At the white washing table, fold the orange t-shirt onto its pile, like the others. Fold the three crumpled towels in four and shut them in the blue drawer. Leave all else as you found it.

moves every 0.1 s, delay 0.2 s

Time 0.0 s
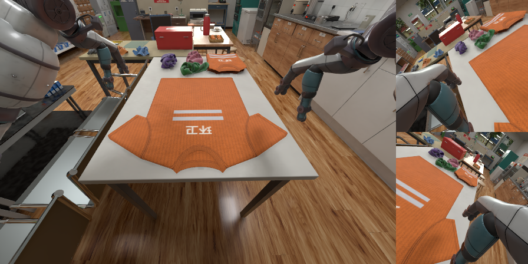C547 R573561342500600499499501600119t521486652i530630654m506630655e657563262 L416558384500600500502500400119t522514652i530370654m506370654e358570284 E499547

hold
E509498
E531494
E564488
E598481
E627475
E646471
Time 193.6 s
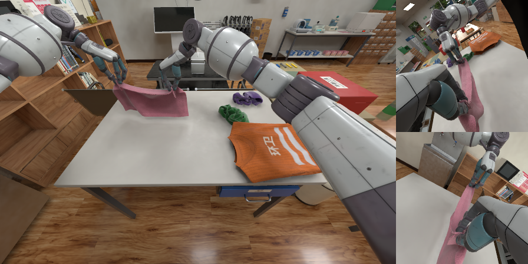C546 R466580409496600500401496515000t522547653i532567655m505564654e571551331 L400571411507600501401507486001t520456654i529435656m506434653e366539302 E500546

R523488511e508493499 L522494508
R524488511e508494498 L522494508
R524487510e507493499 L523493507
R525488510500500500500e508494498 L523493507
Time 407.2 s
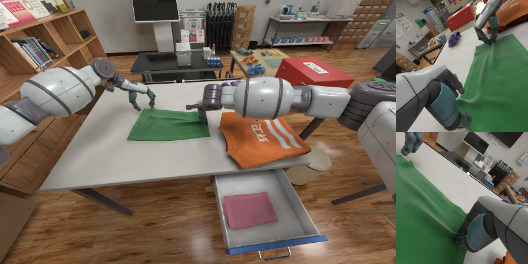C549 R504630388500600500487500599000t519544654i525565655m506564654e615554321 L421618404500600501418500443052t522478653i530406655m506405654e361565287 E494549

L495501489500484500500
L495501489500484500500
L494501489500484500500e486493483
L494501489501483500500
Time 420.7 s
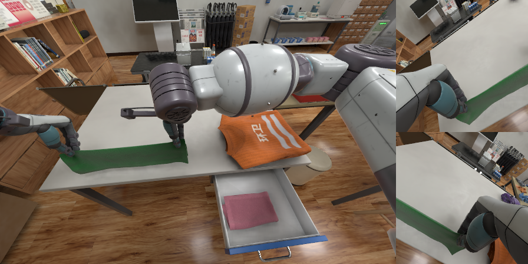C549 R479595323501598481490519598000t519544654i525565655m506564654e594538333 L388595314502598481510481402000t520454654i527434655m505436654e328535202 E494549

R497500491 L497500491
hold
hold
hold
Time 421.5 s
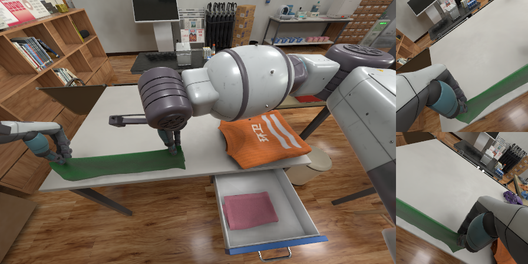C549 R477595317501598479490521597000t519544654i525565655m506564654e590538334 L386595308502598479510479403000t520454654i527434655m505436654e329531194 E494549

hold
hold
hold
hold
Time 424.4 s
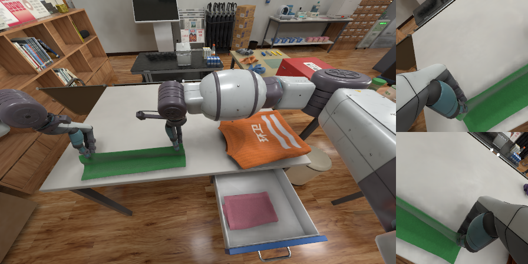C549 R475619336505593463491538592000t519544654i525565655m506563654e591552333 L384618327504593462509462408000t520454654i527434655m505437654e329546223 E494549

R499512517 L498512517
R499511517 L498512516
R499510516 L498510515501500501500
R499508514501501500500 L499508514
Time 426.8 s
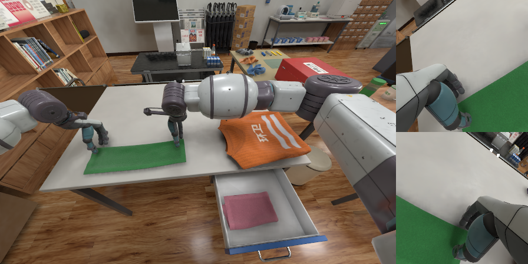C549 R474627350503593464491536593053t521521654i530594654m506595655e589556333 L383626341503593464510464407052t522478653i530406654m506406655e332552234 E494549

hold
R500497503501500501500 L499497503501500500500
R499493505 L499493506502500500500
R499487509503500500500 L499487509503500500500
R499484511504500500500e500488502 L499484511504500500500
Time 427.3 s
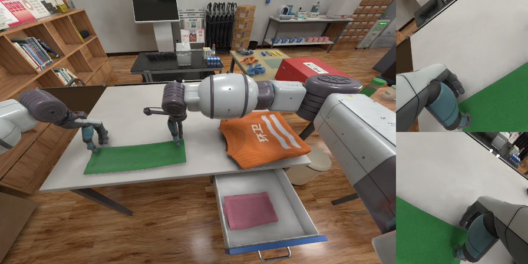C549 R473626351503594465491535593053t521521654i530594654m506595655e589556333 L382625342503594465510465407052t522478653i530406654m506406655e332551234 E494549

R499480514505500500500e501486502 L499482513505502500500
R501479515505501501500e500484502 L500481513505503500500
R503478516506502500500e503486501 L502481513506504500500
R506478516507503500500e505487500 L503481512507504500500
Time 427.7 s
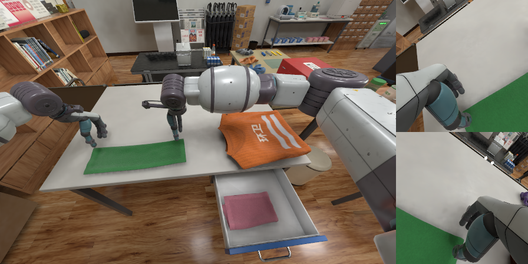C549 R473619356503595470491530595053t521521654i530594654m506595655e589551333 L382618347503596470508470405052t522478653i530406654m506406655e332551234 E494549

R509479516507503500500e509490498 L504482511507505500500
R512480516507503501500e511489497 L506483511507505500500
R514480516507502501500 L508484511507505500500
R516481515507502500500 L509485510507505500500
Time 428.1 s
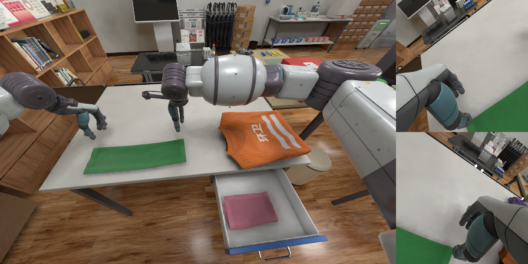C549 R476611363501598479494521598053t521521654i530594654m506595655e591546333 L383611352501598479502479402052t522478653i530406654m506406655e331549235 E494549

R517482515506502500500 L509487508506505500500
R515485513505502500500 L509489506505504500500
R513490509504502500500 L507493504504503500500
R509493506 L505495503503502500500
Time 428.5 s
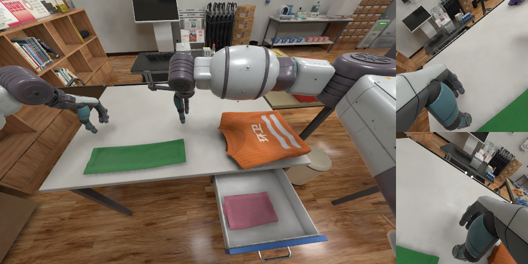C549 R482603369500599488497512599053t521521654i530594654m506595655e597542332 L387605356500599488495488401052t522478653i530406654m506406655e331549235 E494549

R505497503501501500500
hold
hold
hold
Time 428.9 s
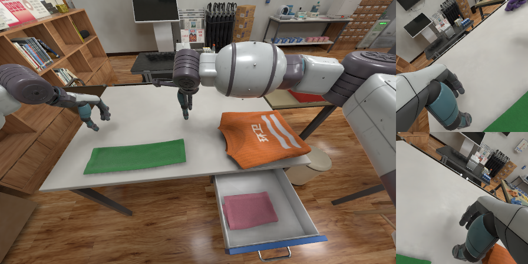C549 R485601372499600491499509600053t521521654i530594654m506595655e600541330 L388603357499600491493491401052t522478653i530406654m506406655e331549235 E494549

R503498504501500500500t500499500i500501500m500501500 L502499502501502500500
R507495508t500496500i500505500m500504500e505494498 L504498504501505500500
R513492514502500500500t500495500m500505500 L506497507501508499500e501499505
R517491518502501500500 L508496509501510499500e502497509
R521489522503501500500 L510495512501512499500e503499512
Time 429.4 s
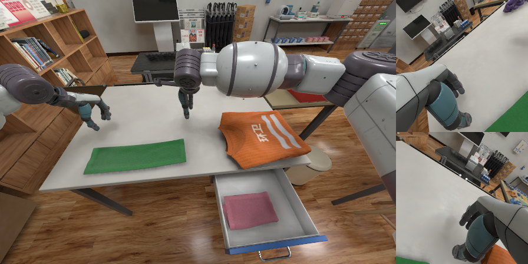C549 R486600373500600492499508600055t521520654i530596654m506596655e601540330 L389603358499600492490492401052t522478653i530406654m506406655e332549235 E494549

R523489525503501500500 L512495513502514499500e504502514
R525488527504501500500 L512495514502515499500e504505513
R526489526504501500500 L512496513502515499500
R527489526504501500500 L512496514502515499500
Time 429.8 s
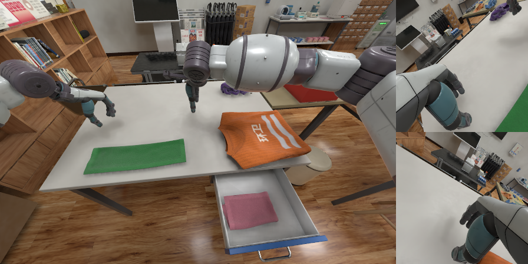C549 R494596382500600495500505600062t521517654i530599654m506600655e607537327 L393601362499600494474494404052t522478653i530406654m506406655e333549240 E494549

R528491526503501500500 L512496513502515499500
R528493526504501500500 L512496514502515499500
R528494526504501500500e515496491 L511497514501515499500
R529495526504501499500 L512498514501515499500
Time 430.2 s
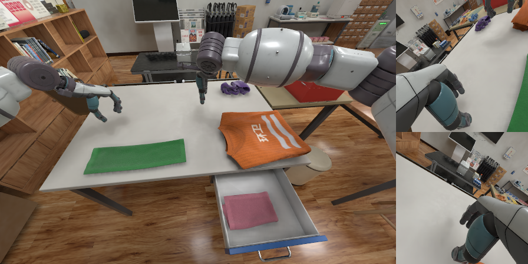C549 R505592393500600500502500600063t521517654i530599654m506600655e613537324 L398599368499600497453497412052t522478653i530406654m506406655e335551246 E494549

R529495526504501500500 L512498514502514499500
R530498526503502500500 L512499514502514499500
R531500526503502500500e512501492 L512500514501515500500
R531500526503502500500e511499492 L512500514500515500500e511503523
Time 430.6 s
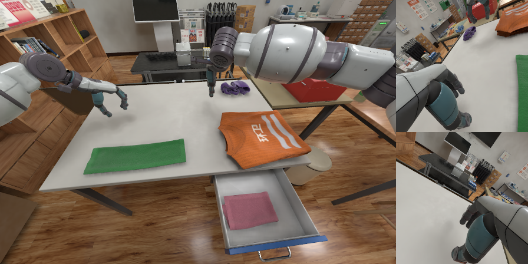C549 R517589404500600505503495600063t521517654i530599654m506600655e619536320 L403598374500600499436499423052t522478653i530406654m506406655e338553254 E494549

R532500526502502500500e510500493 L512500514500515500500e512502523
R532501526502502500500e508501494 L511499514500515500500
R534502526502502500500 L512500514500515500500
R534502526502503500500 L512500515500515500500
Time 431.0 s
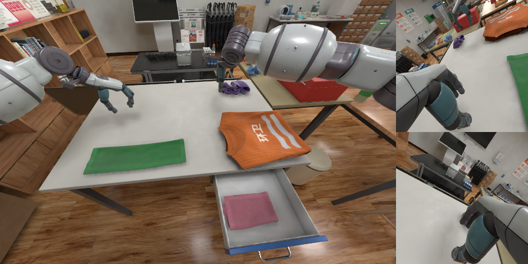C549 R529589414500600508505492600063t521517654i530599654m506600655e623536317 L407598379500600500421500438052t522478653i530406654m506406655e342555263 E494549

R535502526 L512500515500515500500
R535503526502502500500e507501495 L512500515500515500500
R536504525502502499500e506501495 L512500514500514500500
R536505525502503499500e505502495 L512500514500514500500
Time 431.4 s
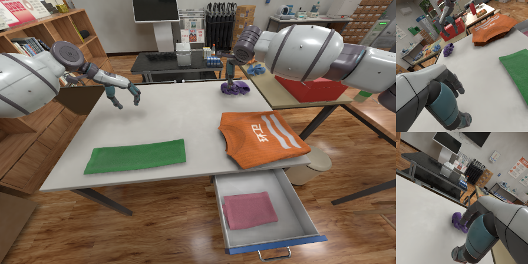C549 R543590425501599510509490599063t521517654i530599654m506600655e626537315 L412598385500600500410500457052t522478653i530406654m506406655e349557273 E494549

R536504525502503500500e504503496 L511498515500514501500
R534508523502502500500e503504498 L511502513500514501500
R529507520502502500500 L510501511500512500500
R522504515 L507499509500509500500
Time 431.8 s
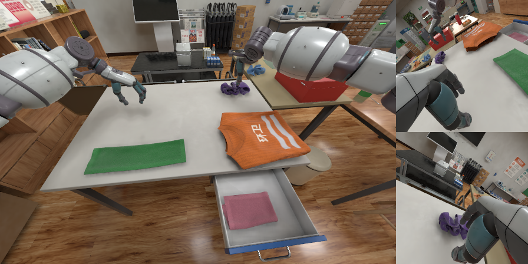C549 R558592436502599512512488599063t521517654i530599654m506600655e628538314 L417599391500600500403501476052t522478653i530406654m506406655e357558284 E494549

R516503510 L505498506500506500500
R508501505
R503500502
hold
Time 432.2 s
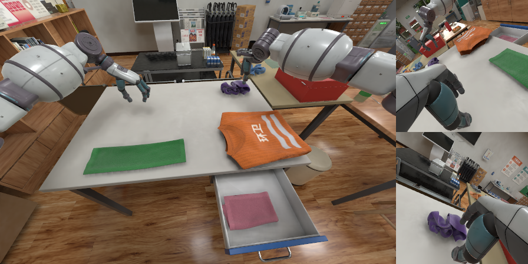C549 R568594442502599513514487598063t521517654i530599654m506600655e628539313 L420598395500600500401500489052t522478653i530406654m506406655e363558291 E494549

hold
hold
R501502502502500500500t500505500i500497500m500496500
R502503504504499500500t500507500i500495500m500495500
R503506506507497499500m500495500
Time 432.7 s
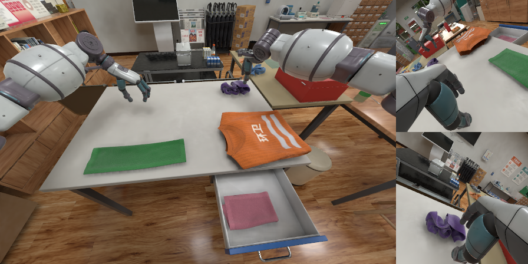C549 R568594443502599514514486598063t521517654i530599654m506600655e628539313 L420598395500600500400500490052t522478653i530406654m506406655e363558291 E494549

R505508508509496499500t500505500i500495500m500495500
R506512511510496499500t500504500i500495500m500495500
R507512513512495500500t500501500i500499500m500499500
R506514514513494500500t500509498i500495499m500497499
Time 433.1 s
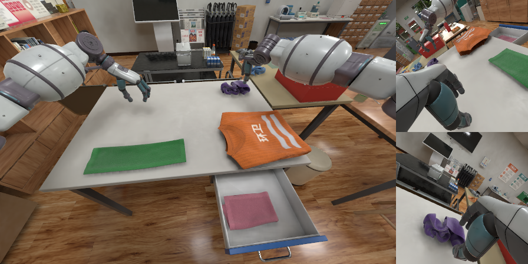C549 R570596446502598522510478597051t521523654i530594654m506594655e630542312 L420598395500600500401500490052t522478653i530406654m506406655e363558291 E494549

R507515513513494499500t500500499i500501500m500499500e505514494
R506515513513495499500t500505499i500496500m500497500
R506515514513495500500t500497501i500501501m500500501
R506517514511496500500t500501500m500499500
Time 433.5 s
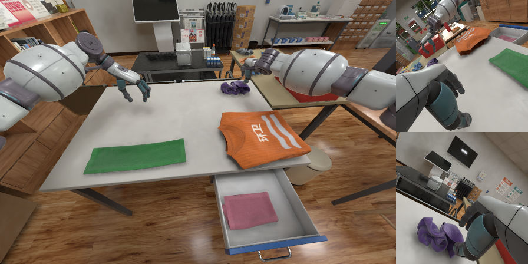C549 R572601452501593538503462592041t522529652i530590654m506590654e632548310 L420598395500600500401500490052t522478653i530406654m506406655e363558291 E494549

R506517515510496500500t500497501i500501500m500501500
R505516515510496501500
R505518514510496501500
R504516513509497501500
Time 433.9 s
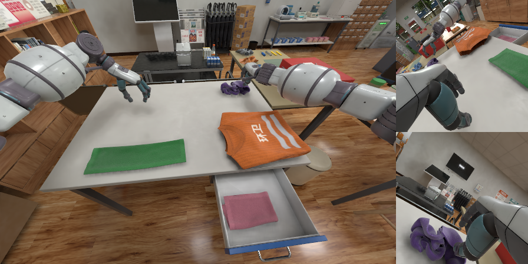C549 R574607458499586552497448586042t521528653i530590655m506590655e632556309 L420598395500600500401500490052t522478653i530406654m506406655e363558291 E494549

R504515512508497500500
R503511510506498500500
R502509506504498500500
R500504503
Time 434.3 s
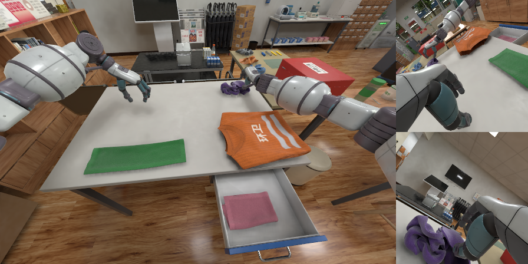C549 R576613464495579561493438579044t521526654i530590654m506590655e629567308 L420598395500600500401500490052t522478653i530406654m506406655e363558291 E494549

R501502501501500500500
L500500500
hold
hold
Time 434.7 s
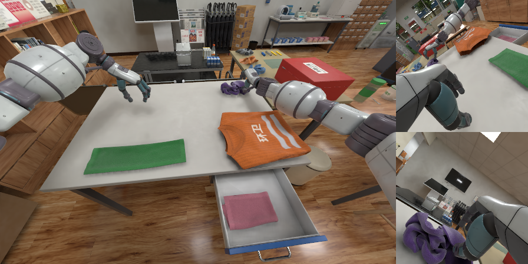C549 R576615466494577564492436576044t521526654i530590654m506590655e627571308 L420598395500600500401500490052t522478653i530406654m506406655e363558291 E494549

R500501501
R500503502
R500505504
R500507506
R500509507
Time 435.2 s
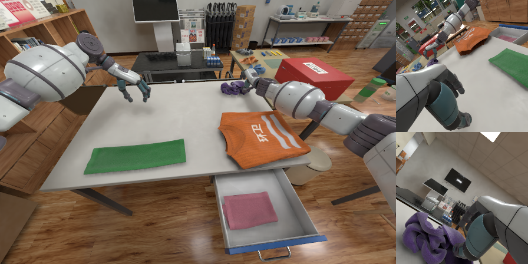C549 R576616467494577564492436576044t521526654i530590654m506590655e626572308 L420598395500600500401500490052t522478653i530406654m506406655e363558291 E494549

R500510508
R501510509e490505506
R500510509e490505506
R500509507e491506505
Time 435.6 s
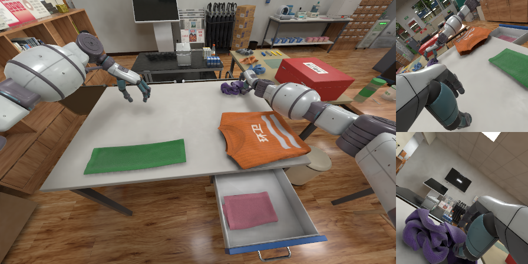C549 R577620470494577564492436576044t521526654i530590654m506590655e623574310 L420598395500600500401500490052t522478653i530406654m506406655e363558291 E494549

R501508506e492506503
R500505505e493504503
R500505503e495503502
R500502502e497502501
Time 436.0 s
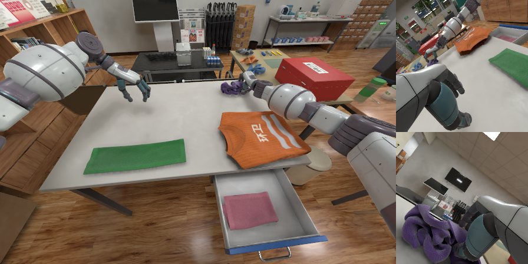C549 R577623472494577564492436576044t521526654i530590654m506590655e619576312 L420598395500600500401500490052t522478653i530406654m506406655e363558291 E494549

Re499501500
hold
hold
hold
hold
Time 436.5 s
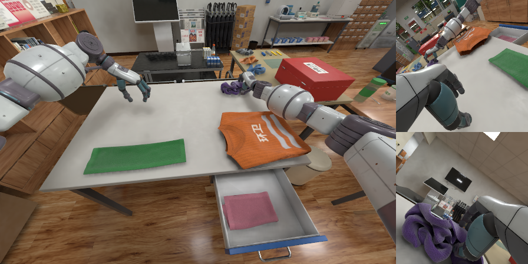C549 R577624473494576564492436576044t521526654i530590654m506590655e618576313 L420598395500600500401500490052t522478653i530406654m506406655e363558291 E494549

hold
Rt500504500i500498500m500497500
Rt500506500i500496500m500495500
Rt500506500i500496500m500495500
Rt500505500i500496500m500495500
Rt500505500i500496500m500495500
Rt500505500i500496500m500495500
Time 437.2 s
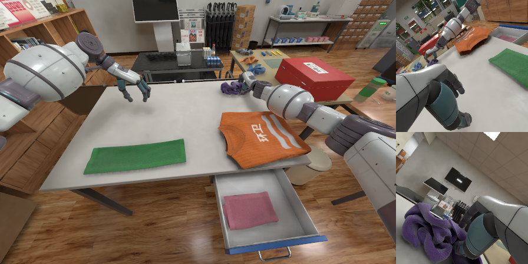C549 R577624473494576564492436576035t522531654i530586654m506586655e618576313 L420598395500600500401500490052t522478653i530406654m506406655e363558291 E494549

Rt500505500i500496500m500495500
Rt500505500i500496500m500495500
Rt500505500i500496500m500495500
Rt500505500i500495500m500495500
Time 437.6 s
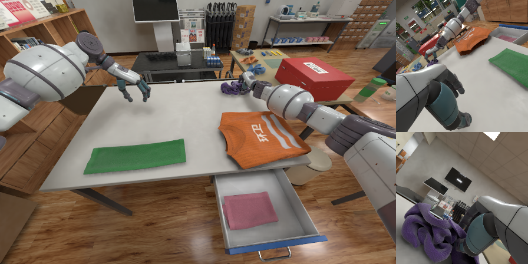C549 R577624473494576564492436576024t522537654i530582654m506580655e618576313 L420598395500600500401500490052t522478653i530406654m506406655e363558291 E494549

Rt500505500i500495500m500494500
Rt500506500i500495500m500494500
Rt500506500i500495500m500494500
Rt500507499i500494500m500494499
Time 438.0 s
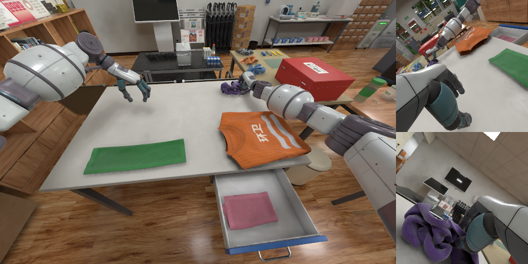C549 R577624473494576564492436576013t522542654i530577655m506574655e618576313 L420598395500600500401500490052t522478653i530406654m506406655e363558291 E494549

Rt500508499i500494500m500493499
Rt500504499i500493499m500493499
Ri500491499m500492499
Ri500491499m500498498
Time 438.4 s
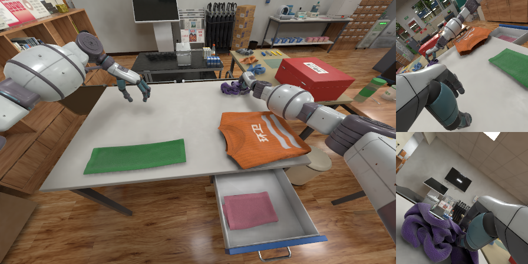C549 R577624473494576564492436576008t521544655i530573656m506570656e618576313 L420598395500600500401500490052t522478653i530406654m506406655e363558291 E494549

Rt501514496i500492497m500495497
Rt502526492i499487494m501491495
Rt503535487i499482491m501487494
Rt504534487i499481492
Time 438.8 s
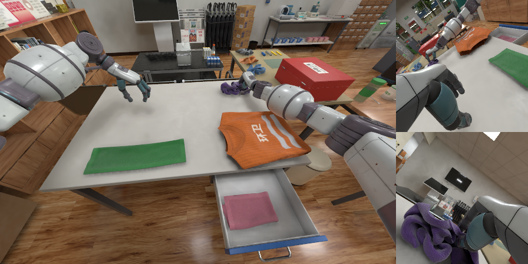C549 R577624473494576564492436576006t521543655i530569656m505568656e618576313 L420598395500600500401500490052t522478653i530406654m506406655e363558291 E494549

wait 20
R500497499
R499494498
R499489497
R498485496
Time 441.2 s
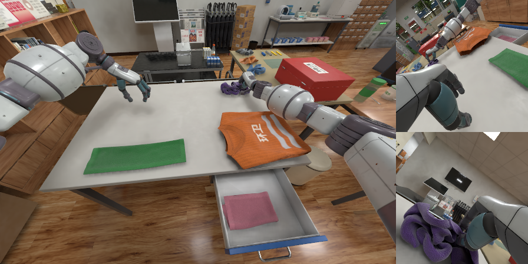C549 R577623473494577564492436576004t520545654i529569655m505569656e618576312 L420598395500600500401500490052t522478653i530406654m506406655e363558291 E494549

R498481496
R497479495
R498478495500500501500e511482498
R498478494
